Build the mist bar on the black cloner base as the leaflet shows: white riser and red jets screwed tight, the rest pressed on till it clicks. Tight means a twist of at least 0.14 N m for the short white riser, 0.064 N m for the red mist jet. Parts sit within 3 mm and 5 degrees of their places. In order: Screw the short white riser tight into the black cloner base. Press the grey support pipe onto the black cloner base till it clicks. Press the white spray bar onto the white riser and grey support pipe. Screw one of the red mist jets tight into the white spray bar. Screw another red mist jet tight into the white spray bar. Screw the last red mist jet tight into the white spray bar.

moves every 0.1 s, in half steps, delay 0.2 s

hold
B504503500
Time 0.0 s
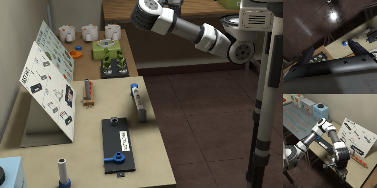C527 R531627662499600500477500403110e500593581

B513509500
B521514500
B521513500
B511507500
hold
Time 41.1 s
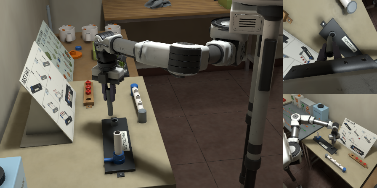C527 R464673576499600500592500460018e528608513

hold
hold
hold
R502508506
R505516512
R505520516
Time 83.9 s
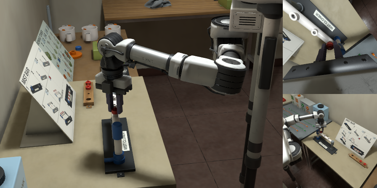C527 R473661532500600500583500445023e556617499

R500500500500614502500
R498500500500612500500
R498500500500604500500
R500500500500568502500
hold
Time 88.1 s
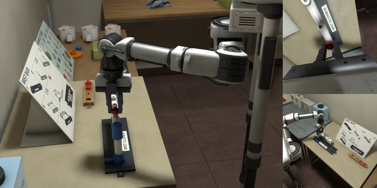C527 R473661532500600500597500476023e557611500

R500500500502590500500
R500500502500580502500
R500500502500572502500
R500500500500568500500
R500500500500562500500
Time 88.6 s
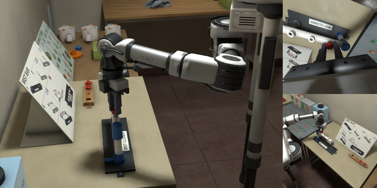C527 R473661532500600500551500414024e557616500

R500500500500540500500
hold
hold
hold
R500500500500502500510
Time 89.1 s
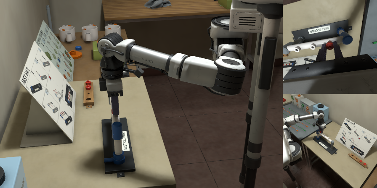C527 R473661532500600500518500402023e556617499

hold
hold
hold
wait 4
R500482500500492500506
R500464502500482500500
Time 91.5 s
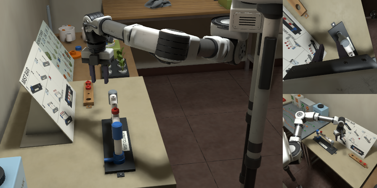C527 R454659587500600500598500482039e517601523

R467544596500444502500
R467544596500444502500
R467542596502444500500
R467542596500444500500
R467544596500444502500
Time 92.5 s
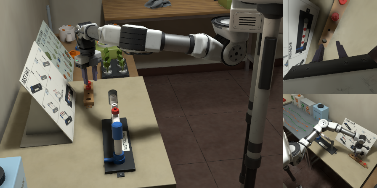C527 R436682639500600500566500575039e488610567

R484520545500472502500
R491508520
R496502506502496500500
R500500500
R500500500500500500500
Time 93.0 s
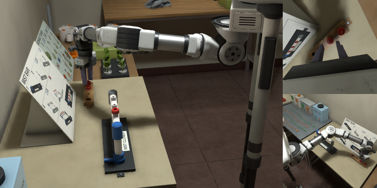C527 R431689655500600500539500592039e485616584

R500500500
hold
hold
hold
R500516500
R500534500
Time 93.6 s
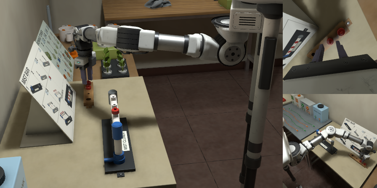C527 R431689655500600500538500592039e485616584

R500542502
R502538502
R502522500
R500508500
hold
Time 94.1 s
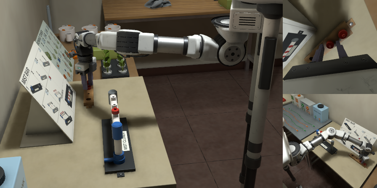C527 R431697655500600500538500592039e484620585

R500500500500500500481
hold
hold
hold
hold
hold
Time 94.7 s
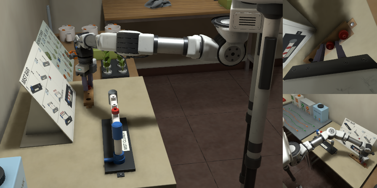C527 R431698655500600500538500592024e484620585

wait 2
R500484500500490500500
R502464494500478500500
R511452471500462500500
R519450445500450500500
R528452421500442498500
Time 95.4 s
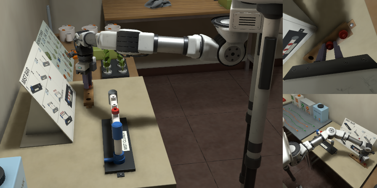C527 R431693654500600500528500596023e485616582

R534454408500438498500
R533456404500436498500
R535456404500436498500
R535456404500436498500e544464412
R535456404500436498500e545484408
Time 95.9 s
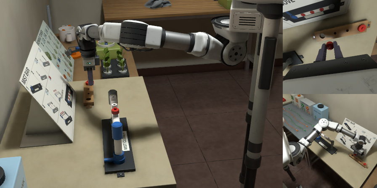C527 R438682634499600500479500598023e491604563

R533456404500436498500e549496407
R533456404498436500500e552506411
R533456404498438498500e558498419
R533456404500438498500e560502423
R533454404500436498500e565498429
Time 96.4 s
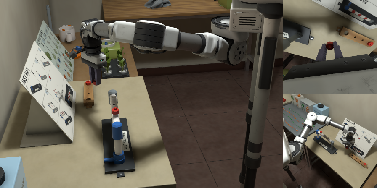C527 R449669606499600500424500565023e507599535

R533458404500436498500e565506433
R533462404498436500500e571500438
R535468402498436500500
R535474398500436498500
R537482398500436498500
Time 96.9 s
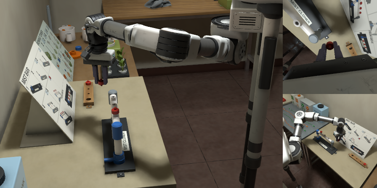C527 R457659583500600500401500517023e521600520

R537492398500436498500
R533498402500440500500
R526500425500454500500
R518500451500470500500
R509500476498484498500
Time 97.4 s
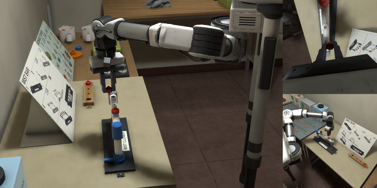C527 R467654556500600500409500459023e544594509

Re500504498
R500500500500500500500
hold
hold
R504506494500490500500
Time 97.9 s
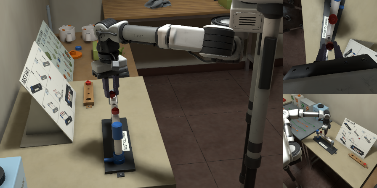C527 R469654549500600500416500446023e549594508

R507514490500478500500
R509516486500474500500
R509514488500476500500
R506512492500484500500
R502512498
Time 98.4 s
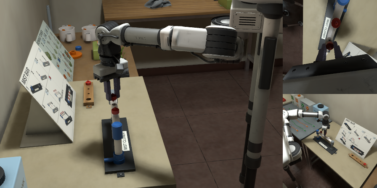C527 R470657547500600500423500436023e551594507

R500512500
R500510500
R500506500
R500508500500508500500
R498504500500546500500
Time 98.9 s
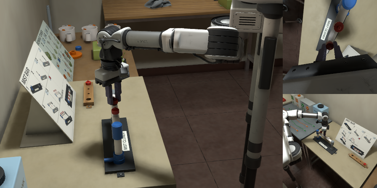C527 R471660546500600500428500431024e552595507

R500504498500588500500
R500504498500608500500
R500504500500614500500
R498504500500614500500e493540488
R498504500500614500500
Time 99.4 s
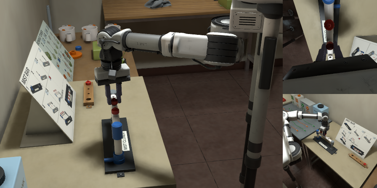C527 R471660546500600500401500487023e551601505

R500504500500614502500
R500504500500614502500
R498504500500614500500
R498504500500614500500
R500504500502614500500
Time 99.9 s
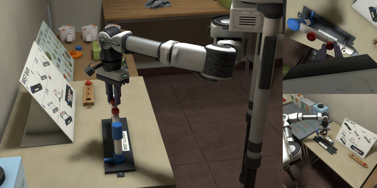C527 R471660546500600499430500572023e550608503

R500504500502616502500
R500502502502616502500e496532496
R500502502500614500500
R500502500500614500500
R500502500500614500500
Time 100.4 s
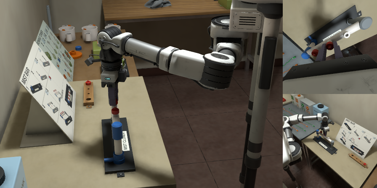C527 R471660547500600500527500596023e548615502

R500502500500614500500e502494500
R500502500500612500500
R500502500500612502500
R500502500502614500500e502508498
R500502500500614500500e502484502
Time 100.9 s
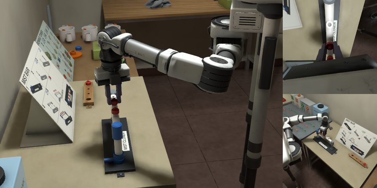C527 R471661547500600500597500525023e548617502

R500502500500612500500
R500502500500612500500
R500502500500612500500
R500502500502612502500e506488500
R500502500502614502500
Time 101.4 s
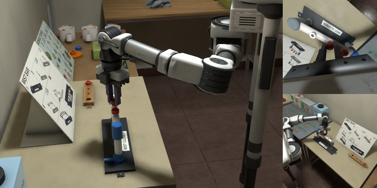C527 R471661547500600500571500429023e548617502

R500502500500614500500
R498502500500606500500
R498502500500566500500
R498502500500524502500
hold
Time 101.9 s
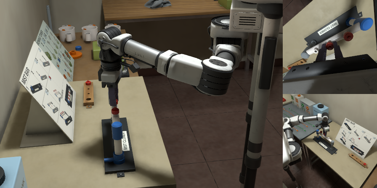C527 R471661546501600500470500405023e547619502

hold
R500502500500500500510
R500502500500500500508
hold
hold
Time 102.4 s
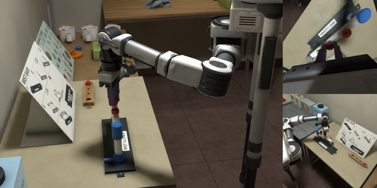C527 R471661546500600500465500406024e547619501

R500500500500490500500
R500500500500452500500
R500500500500412500500e504478502
R500500500500394500500
R500498500500390500500
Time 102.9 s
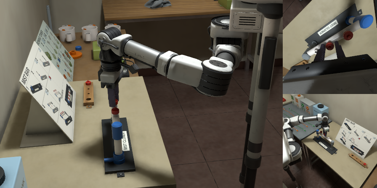C527 R471661546500600500489500401031e547619501

R500500500500388500500
R500500500500388500500
R500500500500388500500
R500498500500388500500
R500500500502388498500
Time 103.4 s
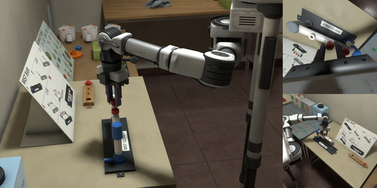C527 R471661546500600500585500447031e549611502

R500500500502388500500
R500500498500388500500
R500500500500388500500
R500500500500388498500
R500500500500388498500
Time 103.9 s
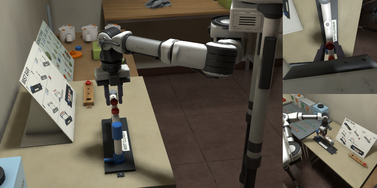C527 R471661546500600500593500536031e550605503

R500500500500388500500e502488504
R500498500500388500500e504494502
R500500500500388500500e502504498
R500500500500388500500e498506498
R500500500500388500500
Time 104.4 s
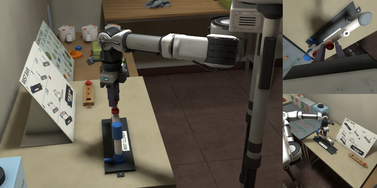C527 R471661546500600500517500599031e551599505

R500500500500390498500e498502500
R500498500500390498500e498504500
R500500500500388500500e500496502
R500500500498388500500e502502498
R500500500500388498500
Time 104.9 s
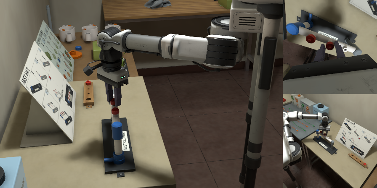C527 R471661546500600500418500557031e551599505

R500500500500388498500e498500500
R500500500500388500500e500504498
R500500500500388500500
R500500498500396498500
R500500500500434498500
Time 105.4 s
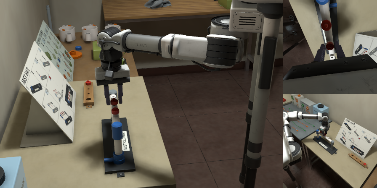C527 R471661547500600500405500468031e551600505

R500500500500474500500
hold
R500500500500500500489
hold
hold
hold
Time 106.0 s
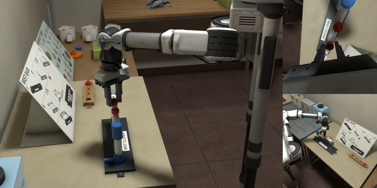C527 R471661546500600500425500434031e551595506

hold
hold
R500500500500508500500
R500500500500548500500e500522492
R500500500500588502500
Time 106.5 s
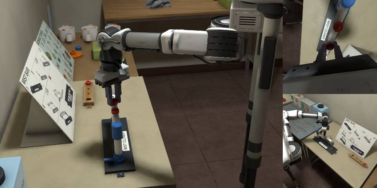C527 R471661547500600500425500434023e551595506

R500500500500608502500
R500500500500612500500
R500500500500614500500
R500500500500614502500
R500500500500614502500
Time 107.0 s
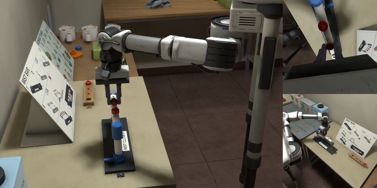C527 R471661546500600499401501512023e550604504

R500500500500612500500e496534492
R500500500502612500500
R500500500502614500500
R502500502500614502500
R502500500500612502500
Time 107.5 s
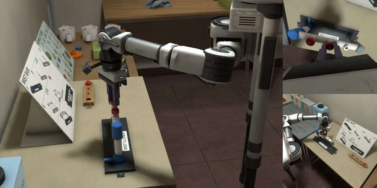C527 R471661546500600500451500587023e549611502

R500500500502612500500
R500500500500614500500
R500500500500614500500
R500500500500614500500e500498500
R500500500500612500500
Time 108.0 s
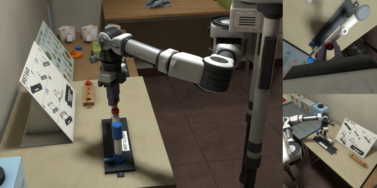C527 R471661547499600500551500586023e548617502

R502500498500612500500
R500500498500614500500e496512500
R500500498500614500500e502484502
R500500498500612500500e502482502
R500500498500612502500
